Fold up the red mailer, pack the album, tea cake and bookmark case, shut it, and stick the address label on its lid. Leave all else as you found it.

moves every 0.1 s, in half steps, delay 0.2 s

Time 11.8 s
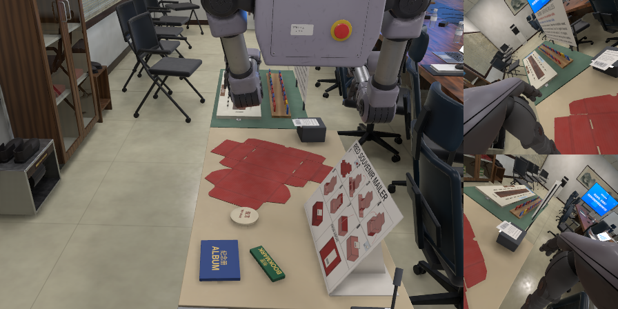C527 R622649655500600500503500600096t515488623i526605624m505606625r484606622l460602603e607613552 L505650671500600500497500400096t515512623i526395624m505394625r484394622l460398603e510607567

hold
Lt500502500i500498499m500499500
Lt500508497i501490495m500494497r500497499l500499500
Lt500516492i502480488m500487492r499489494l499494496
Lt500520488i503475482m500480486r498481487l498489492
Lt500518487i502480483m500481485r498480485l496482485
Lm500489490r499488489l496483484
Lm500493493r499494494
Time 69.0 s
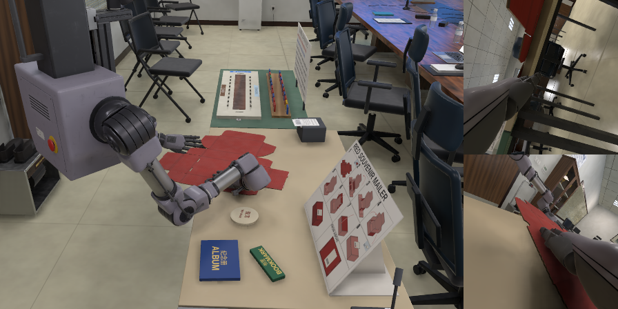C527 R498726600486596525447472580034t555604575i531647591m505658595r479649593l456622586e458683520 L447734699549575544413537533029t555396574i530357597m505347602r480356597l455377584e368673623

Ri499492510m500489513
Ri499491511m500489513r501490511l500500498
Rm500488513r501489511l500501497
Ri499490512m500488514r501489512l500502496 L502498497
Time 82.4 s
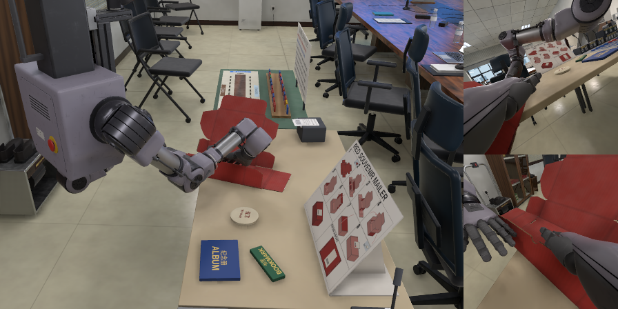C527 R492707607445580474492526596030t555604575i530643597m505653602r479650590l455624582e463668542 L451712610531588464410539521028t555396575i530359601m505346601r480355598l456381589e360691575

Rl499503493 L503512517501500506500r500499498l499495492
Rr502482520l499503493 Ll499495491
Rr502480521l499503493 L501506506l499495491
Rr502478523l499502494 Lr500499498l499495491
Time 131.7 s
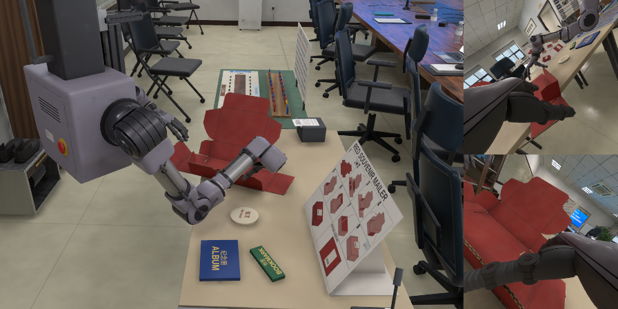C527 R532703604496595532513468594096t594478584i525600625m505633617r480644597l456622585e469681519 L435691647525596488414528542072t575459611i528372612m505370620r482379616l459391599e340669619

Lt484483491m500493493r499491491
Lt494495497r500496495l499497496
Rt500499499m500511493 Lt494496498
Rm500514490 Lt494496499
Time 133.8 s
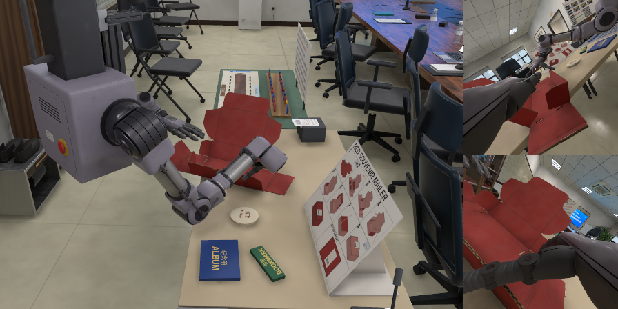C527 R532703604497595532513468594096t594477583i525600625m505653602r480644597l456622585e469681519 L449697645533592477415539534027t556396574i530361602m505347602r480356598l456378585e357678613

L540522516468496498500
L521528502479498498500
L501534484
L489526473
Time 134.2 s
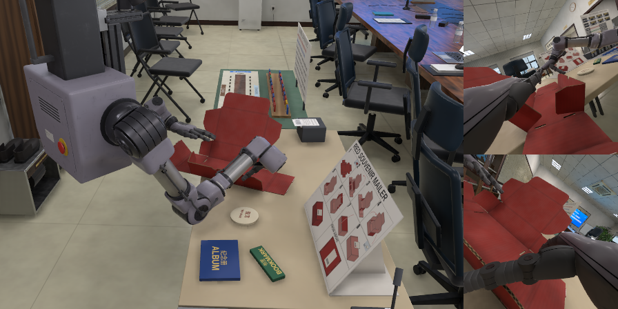C527 R532703604497595532513468594096t594477583i525600625m505653602r480644597l456622585e469681519 L460701647536583458415548522027t556396574i530361602m505347602r480356598l456378585e370678614

L487514472
L490506475
L490506475
L491508473
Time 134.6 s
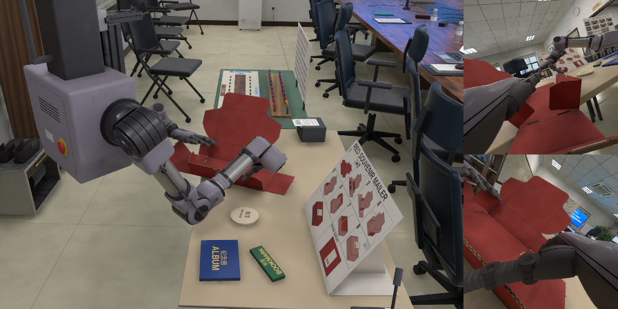C527 R532703604496595532513468594096t594477583i525600625m505653602r480644597l456622585e469681519 L459706642537582455415549520027t556396574i530361602m505347602r480356598l456378585e369680611

L490510472l500501501
L493510474
L494512480
L497508486l500502502
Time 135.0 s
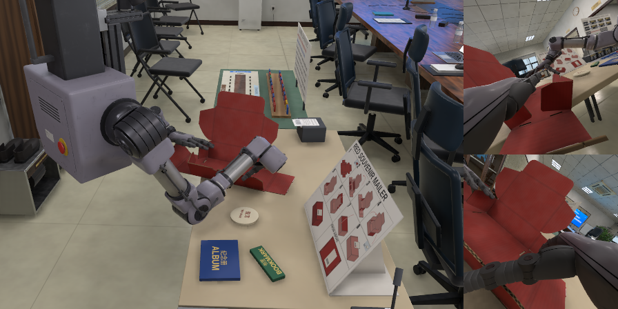C527 R532703604496595532513468594096t594477583i525600625m505653602r480644597l456622585e469681519 L457707637537582456415549520027t556396574i530361602m505347602r480356598l455377584e365682607

hold
Ll501502503
hold
R499502502 L500504500
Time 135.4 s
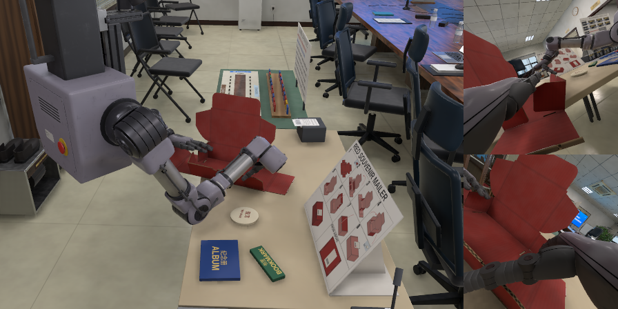C527 R532703604496595532513468594096t594477583i525600625m505653602r480644597l456622585e469681519 L457708634537582456415549520027t556396574i530361602m505347602r480356598l456378585e363683604

R494506506491494499500 L498506496
R490508512485488497500 L496506492
R494510513484490499500 L497504493
R499512509486496503500
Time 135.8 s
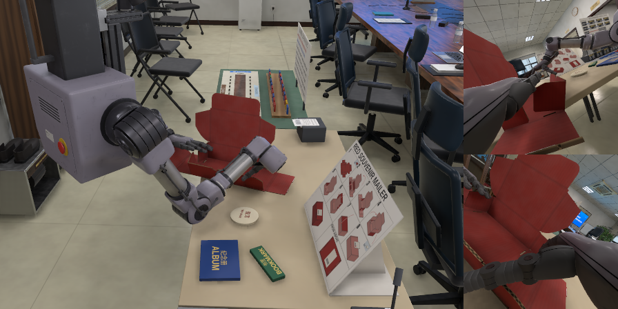C527 R531703605496595530512470595096t594477583i525600625m505653602r480644597l456622585e469680521 L456708634538582456416550520027t556396574i530361602m505347602r480356598l456377585e363683604

R503512507488500504500 Ll500501501
R504508512491500503500t500501502
R505506515491500503500m500498503
R505506518491500503500t499501502m500496504 Ll500502501
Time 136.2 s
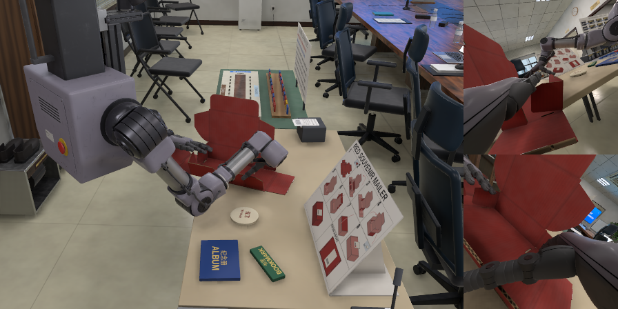C527 R531705606494598521508480598096t595477582i525600625m505655600r480644597l456622585e471677526 L456709633537582456416550520027t556396574i530361602m505347602r480356598l456378585e363683604

R507508519492500502500t498499501m500496505
R505508518492500502500t498499501m500496504
R502506511t499501502 Ll500502502
Rt499499501m500496504 Ll500501502
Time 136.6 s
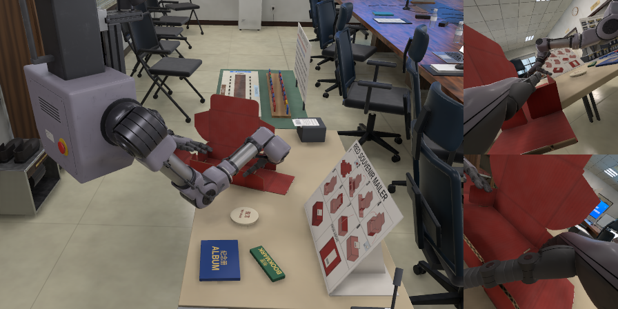C527 R532706610491599514508486599096t596479583i525600625m505653602r480644597l456622585e474673530 L456709633537582456415549520027t556396574i530361602m505347602r480356598l456379585e363683604

R498504499498502499500 L498502499
Ll500502502
R500504500t499498500m500505494 Ll500501502
Rm500507491
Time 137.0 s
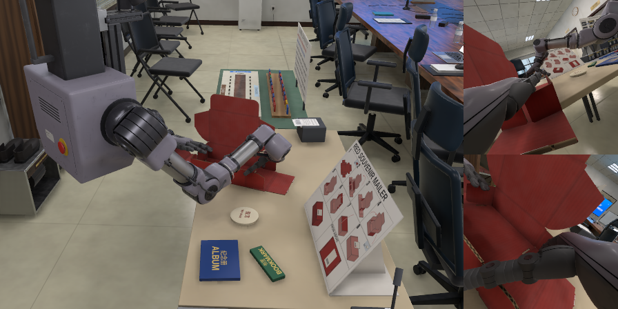C527 R532706611490599512508489599096t596478583i525600625m505650605r480644597l456622585e475671532 L456709633537582456415549520027t556396574i530361602m505347602r480356598l456379586e363683604

Rm500507491 Ll500500501
R500506500m500501499 Ll500501500
R500508500m500497504 Ll500501501
Rt498497499m500496505
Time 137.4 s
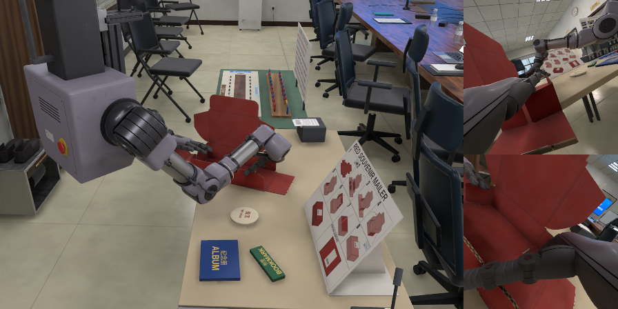C527 R532706611490599511508490599096t596479583i525600625m505657597r480644597l456622585e475671532 L456708633537582456416550520027t556396574i530361602m505347602r480356598l456378585e363683604

Rt498496499
R500500500500500500500 L500500500500500500500i500497496
Rt498500502m500500501 L500500500
R500500500t499501502 Ll500500499
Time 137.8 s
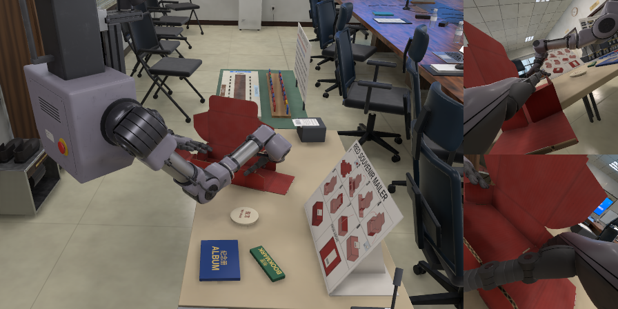C527 R532707611490599511508490599096t596475580i525600625m505654601r480644597l456622585e475671532 L456708633538582456416550521027t556396574i530361602m505347602r480356598l456378586e362683604

Rt500502502
Rt500504504 Ll500499498
Rm500500499 Ll500499497
Rm500502497 Ll500499497
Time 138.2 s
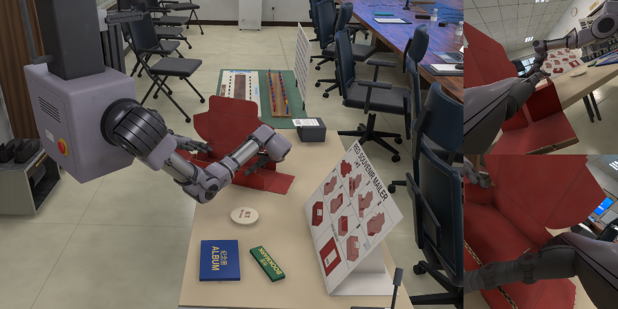C527 R532707611489599511508490599096t595476581i525600625m505654602r480644597l456622585e475671533 L456708633538582457416550521027t556396574i530360602m505347602r480356598l456380588e362683604

Rm500500499 Ll500498496
Rm500499501 Ll499497494
R498506499 Ll499496494
R498508499502502497500 Ll499496493
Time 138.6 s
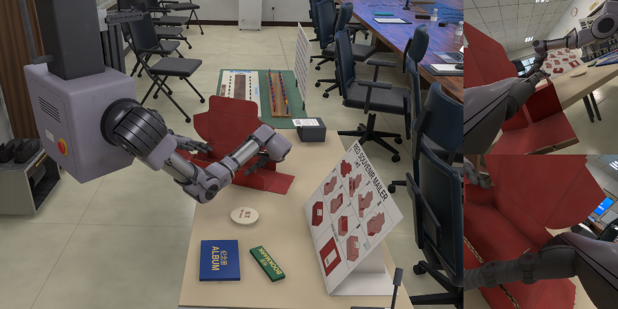C527 R532706611489599511508490599096t595478583i525600625m505655600r480644597l456622585e475671533 L456708633538582457416550521027t556396574i530360602m505347602r480356598l456379587e362683604

Ll499496493
Ll499497493
Ll499497493
Ll499497494
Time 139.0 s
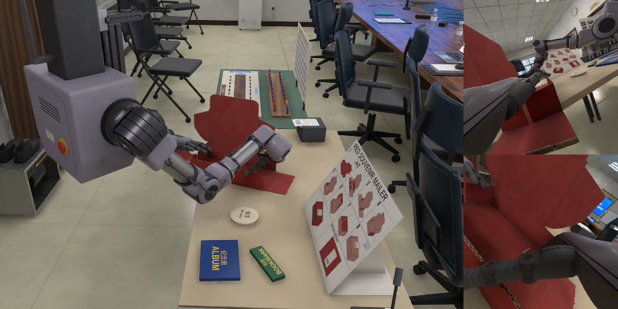C527 R533707611490599511508490599096t596478582i525600625m505653601r480644597l456622585e475671532 L456708633538582457416550521027t556396574i530360602m505347602r480356598l455376583e362683604

Rm500500501 Ll500500499
Rm500499502 Ll500501502
Ll500502502
R496508499m500497504 Ll500502502
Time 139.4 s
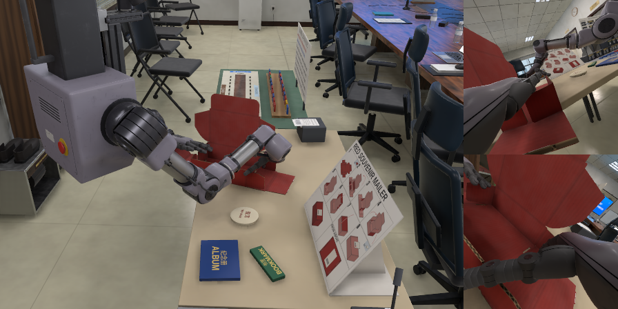C527 R533707611490599511508490599096t596478582i525600625m505654601r480644597l456622585e475671532 L456708633538582456416550520027t556396574i530360602m505347602r480356598l455374581e363683604

Rt499501503m500497503
Rm500499500 L498498499l500501502
Rt499501502m500503496
Rt498494498m500501499 L497496501
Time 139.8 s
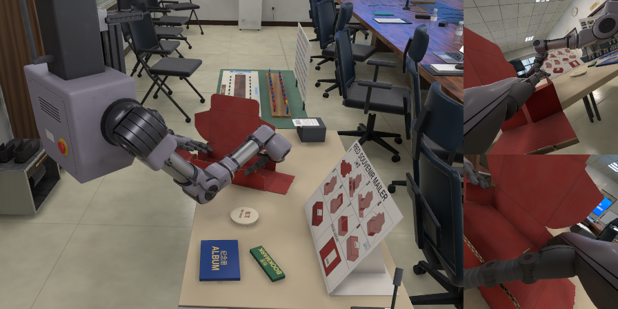C527 R533706611490599512508489599096t596479583i525600625m505654602r480644597l456622585e475671532 L457708633538582456416550521027t556396574i530360601m505347602r480356598l456377584e363683604

L497496501l500500499
Rm500497504 L497494501
Rm500495505 L498490499l500498498
Rt498497500m500496504 L498486499l500499498
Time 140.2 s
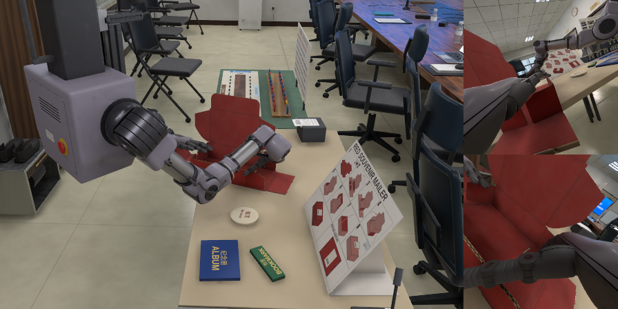C527 R532707611490599511508490599096t597479582i525600625m505655600r480644597l456622585e475671532 L456707633538582456416550521027t556396574i530360601m505347602r480356598l456378585e362683604

L498482499
Rt498497500 L500478500l500499498
R498506499t498498500m500500501 L500478500
hold
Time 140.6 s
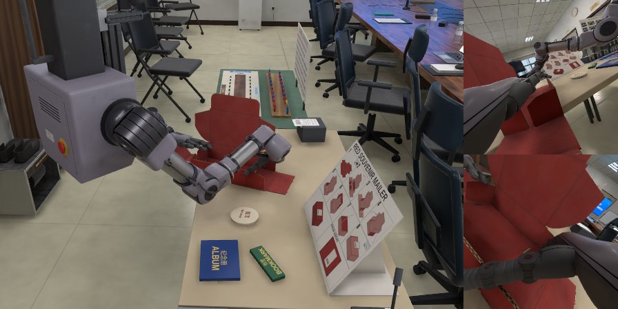C527 R532707611490599511508489599096t596477581i525600625m505652603r480644597l456622585e475671532 L456705633538582456416550521027t556396574i530360601m505347602r480356598l456379587e362683604

hold
L498500499
hold
hold
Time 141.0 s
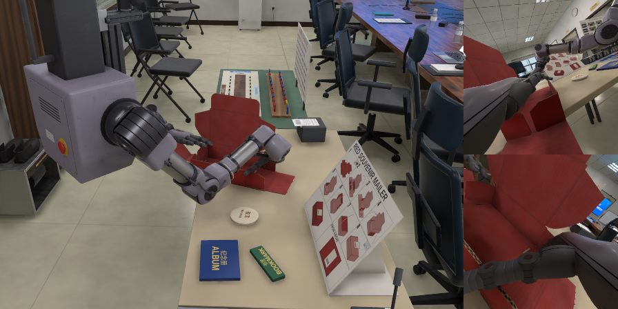C527 R532707611490599512508489599096t595474579i525600625m505654601r480644597l456622585e475671532 L456702633538582456416550521027t556396574i530360601m505347602r480356598l456379587e361683605

hold
L497500501
L496500502
hold
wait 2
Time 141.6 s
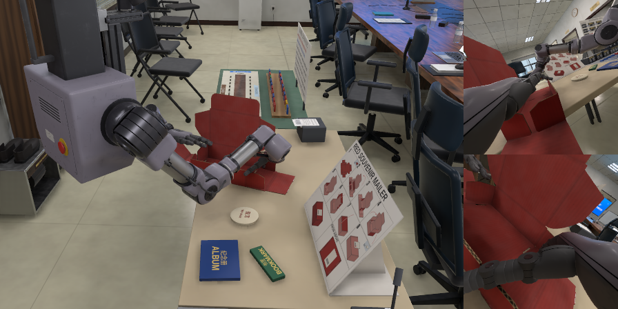C527 R532707611490599512508489599096t595474579i525600625m505654601r480644597l456622585e475671532 L456702633538582456416550521027t556396574i530360601m505347602r480356598l456379587e361683605

L474490514509500504500
L448478528521500509500
L431472536527500510500
L432472534525502509500
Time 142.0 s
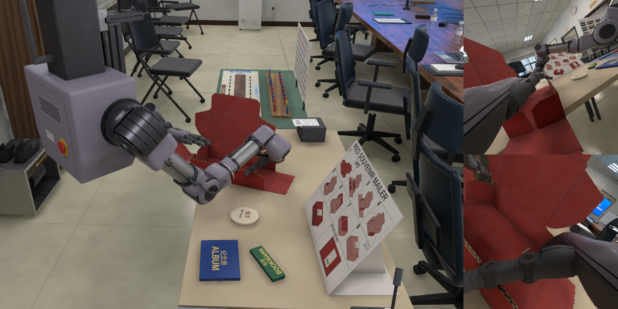C527 R533707611490599512508489599096t595475579i525600625m505654602r480644597l456622585e475671532 L453700635536584460415548523027t556396574i530360601m505347602r480356598l456379587e359682606

L436472532525502509500
L436474532525502509500
L435474534524500511500
L439476532522500510500
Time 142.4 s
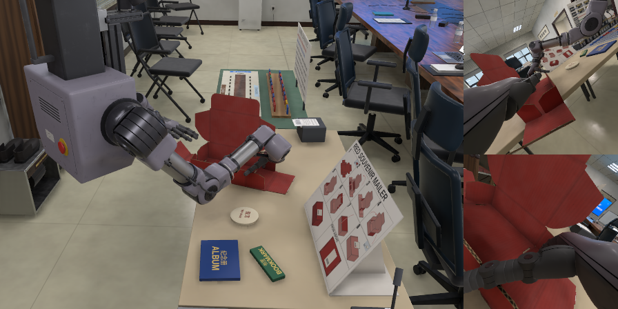C527 R532707611490599512508489599096t595475579i525600625m505654602r480644597l456622585e475671532 L439695643530593477412536531027t556396574i530360601m505347602r480356598l456379587e344674614

L461484520516500505500
L484494506
hold
hold
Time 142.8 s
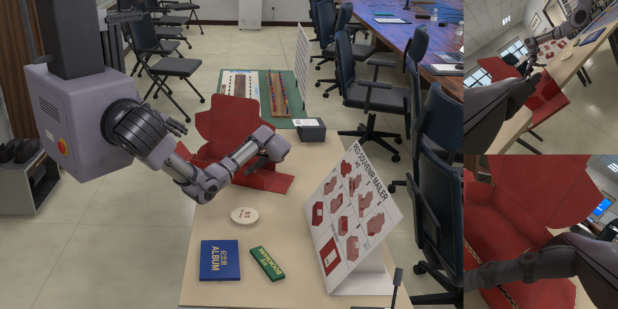C527 R532707611490599512508489599096t595475579i525600625m505654602r480644597l456622585e475671532 L429691649525596490411527536027t556396574i530360601m505347602r480356598l456379587e330662621

Li500497496l500499498
Lt511508504i500501501m500502502
Lt523533520i498513511m500513511r501505506l500500499
Lt514563538i497525519m500529519r502516514l501504504
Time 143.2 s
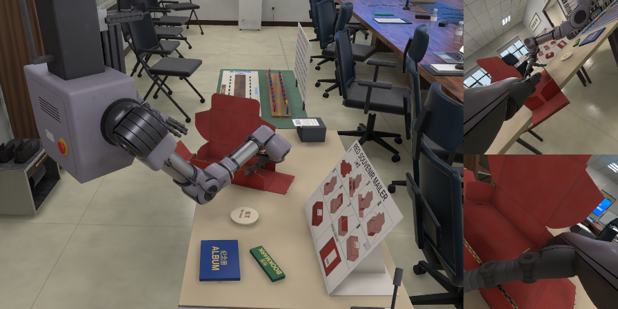C527 R532707611490599512508489599096t595475579i525600625m505654602r480644597l456622585e475671532 L429691649525596490411527536027t556396574i530360601m505347602r480356598l456380588e329661621

Lt479585545i497526517m500534518r503524518l502509508
Lt441585530i498519510m500529512r503528516l503514512
Lt446556511m500519505r502517508
Lt468528498r501513505l501506504
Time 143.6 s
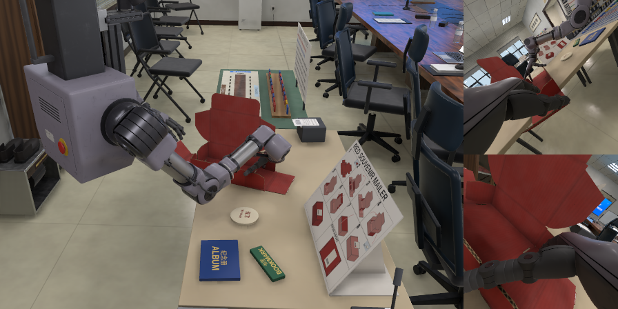C527 R532707611490599512508489599096t595475579i525600625m505654602r480644597l456622585e475671532 L429691649525596490411527536072t562471620i527388622m505380623r482376614l458389597e329661621

Lt488509497
L493498503t495497501i500502501m500503500r501506502l501503502
L467486514499500504500t498492501i500505501m500506500r501507501l501504502
L439482524503500507500t500489501i499508501m500509500r501509500l501506503
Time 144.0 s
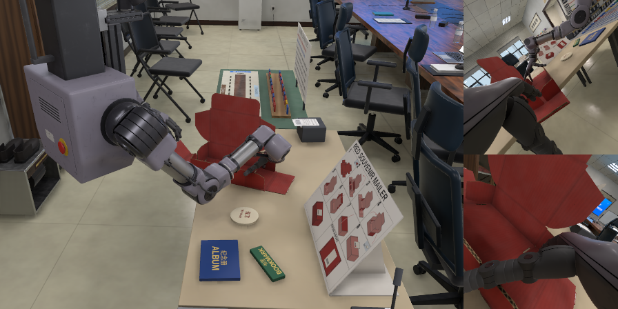C527 R532707611490599512508489599096t595475579i525600625m505654602r480644597l456622585e475671532 L429691649525596489411527536096t516511623i526394624m505393626r484393621l460397603e329661621

L429512528t500489500i499508500m500510500r501510500l502507503
L440552523501500503500t500489500i500505499m500510500r501510500
L473578509t500489500i500504498m500510500r501510500l501505502
L506578494t500494500i500505499m500511500r501511500l501506503
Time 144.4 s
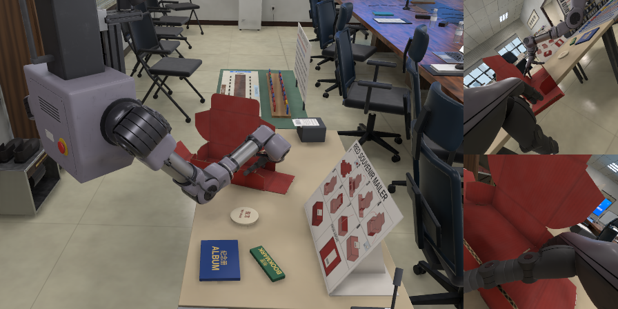C527 R532707611490599512508489599096t595475579i525600625m505654602r480644597l456622585e475671532 L417691654522597491410524536078t515498625i525406627m505404626r485404622l462405606e319646626

L535558483t500494500i499507500m500510500r501510500l502508502
L549536480i499509500m500505500r500505500l502509501
L558510478500500500500i500504500m500503500r500503500
L558488478499500497500i500504500l501503500
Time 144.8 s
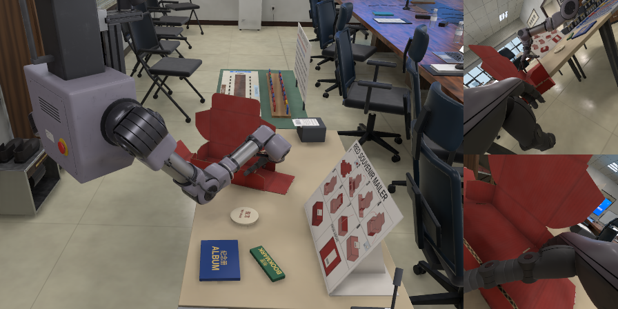C527 R532707611490599512508489599096t595475579i525600625m505654602r480644597l456622585e475671532 L420705652522597490410524536058t515489625i524413626m505417626r486417622l464414609e323659619

L545466482499500494500t500498500i500501500m500502500
L530456486497500493500t500490499i500505499m500503499
L530452486495500489500t500501500i500501500m500500499
L533458486494500487500m500499500
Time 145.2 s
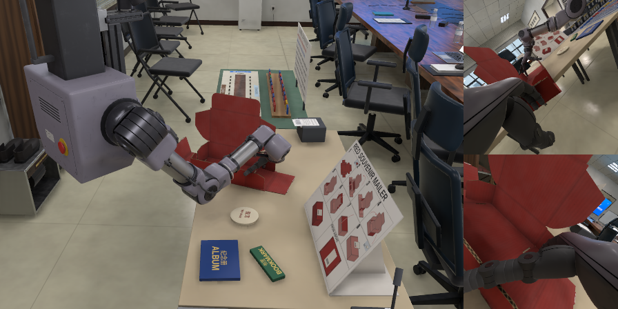C527 R532707611490599512508489599096t595475579i525600625m505654602r480644597l456622585e475671532 L431702648525596489410527536052t515486625i524418626m505420626r486419622l465418609e335670614

L540464483495500485500
L543468482494500487500
L546474480493500486500m500499500
L549482480494500484500
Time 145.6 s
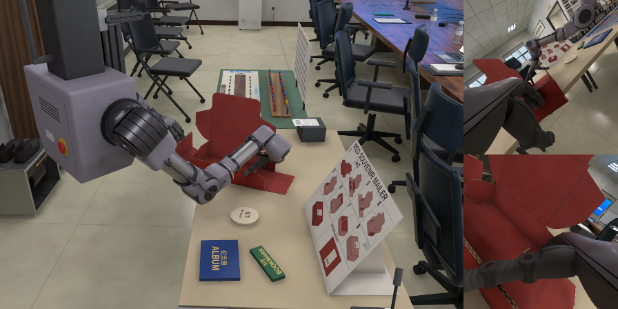C527 R532707611490599512508489599096t595475579i525600625m505654602r480644597l456622585e475671532 L438693645533593486413536535053t515487625i524419626m505420625r486419622l465418609e338671615

L549490480494500484500
L552494479495500485500
L552500479495500485500
L550508478494500487500
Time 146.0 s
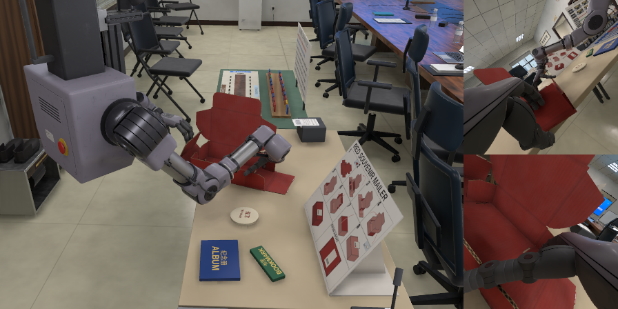C527 R532707611490599512508489599096t595475579i525600625m505654602r480644597l456622585e475671532 L449689641543588482418547533053t515487625i523420626m505419625r486419622l465418609e346676612

L549512480494500487500
L546516480494500487500
L541518481496500488500
L534520484
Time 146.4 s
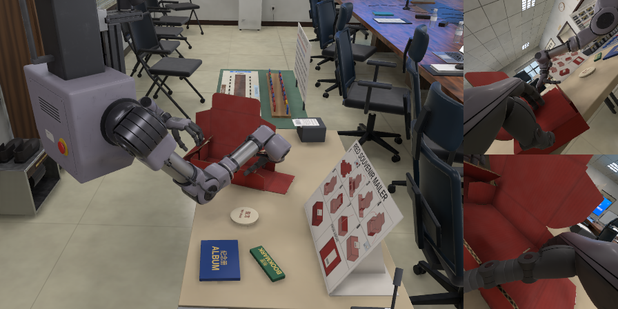C527 R532707611490599512508489599096t595475579i525600625m505654602r480644597l456622585e475671532 L460690637552583478423556531053t515487625i523420626m505419625r486419622l465418609e357682606

L527524489503500509500t500499500
L517524492510500525500t500498500m500501500
L509518494513500535500
L505508496515500536500m500502500
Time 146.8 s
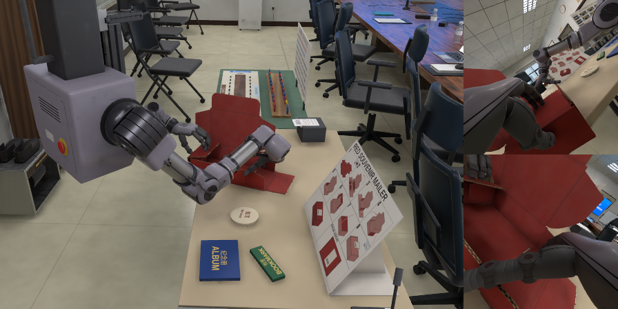C527 R532707611490599512508489599096t595475579i525600625m505654602r480644597l456622585e475671532 L467695634551584479423555531055t515489625i524419626m505418625r486419622l465418609e366685600

L505506496515500536500
L507506497515500536500
L508512496515500536500
L508514496515500536500
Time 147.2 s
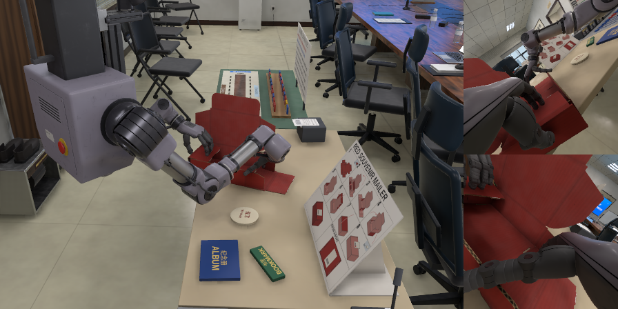C527 R532707611490599512508489599096t596475579i525600625m505654602r480644597l456622585e475671532 L467697633529595488412531536053t515487625i524419626m505419625r486419622l465418609e380686595

L505510496508500524500m500501501
hold
hold
Lm500500501
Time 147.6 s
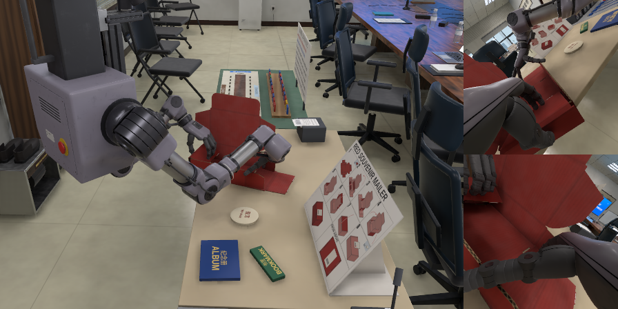C527 R533707611490599512508489599096t596475579i525600625m505654602r480644597l456622585e475671532 L468698633510599495408511537052t515487625i524419626m505420625r486419622l465418609e395684590

hold
L498506499501500503500t500499500i500502500r500502500l500502500
L498516499t500495500i500505500r500505500l501505500
L498526499502500504500
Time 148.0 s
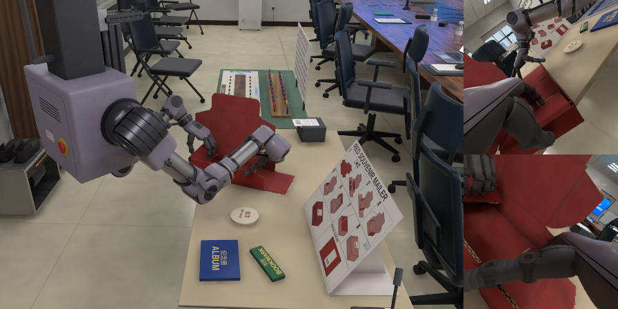C527 R532707611490599512508489599096t596475579i525600625m505654602r480644597l456622585e475671532 L468698633510599495408511537052t515487625i524419626m505419626r486419622l465419609e396684590

L496528499t500495500i500501500m500500499r500505500l501505500
L494524501502500504500t500496500r500505500l501505500
L493518500502500504500t500496500i500499500r500505500l501505500
L493516500501500506500t500496500r500500499l501505500
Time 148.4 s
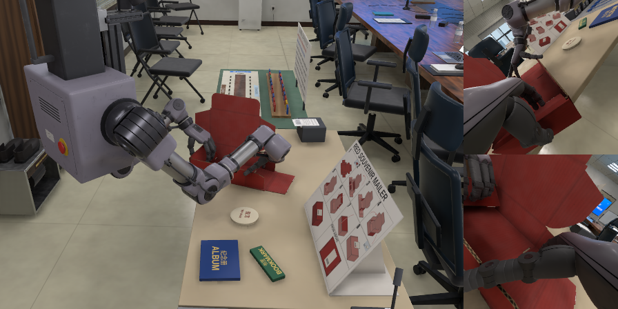C527 R532707611490599512508489599096t596475579i525600625m505654602r480644597l456622585e475671532 L468703633508600496408509537045t515482625i523422626m505420625r487425622l466425609e396684588

L493512500t500496500m500500501r500499500l501505500
L494510501502500504500t500496500r500499500l501505500
L494508501502500504500t500496500l501505500
L494506501t500496500l500501500
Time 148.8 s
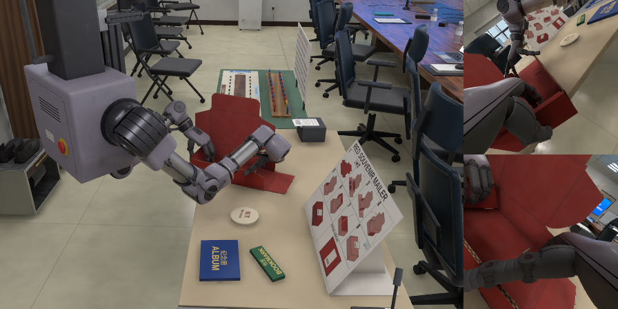C527 R532707611490599512508489599096t596475579i525600625m505654602r480644597l456622585e475671532 L467705634505600497407506537041t515477625i523421626m505419625r487425622l467431609e396684588

L492504502499500504500t500496500l500499500
L492504502501500506500t499496500
L494502501t499496500
L494502501502500504500t500496500
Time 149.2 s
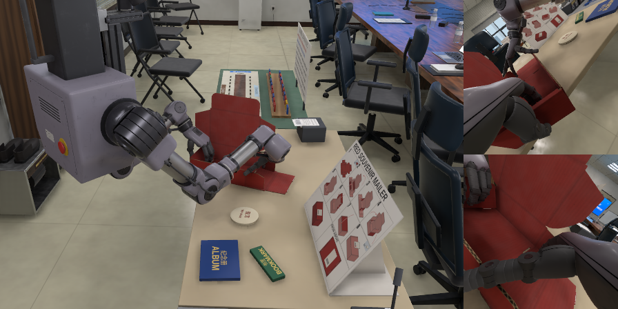C527 R532707611490599512508489599096t596475579i525600625m505654602r480644597l456622585e475671532 L466706634502600498407503538036t516472625i523421626m505419626r487424622l467431609e396684588

L493502500t500496500
L494502501501498503500t500496500
Lt500496500r500501500
L496502499t500496500
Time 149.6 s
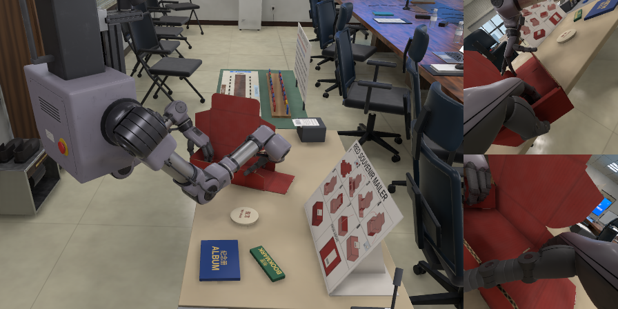C527 R532707611490599512508489599096t596475579i525600625m505654602r480644597l456622585e475671532 L465706634501600500407501538032t515467625i523421626m505419626r487424622l467431609e397684587

L494502501499500502500t500496500l500501500
L493504500t501493497i500505499m500503499l499496500
L494502501t503479491i499513498m500507499r500504499
Lt505467482i498520496m500511498r500506499
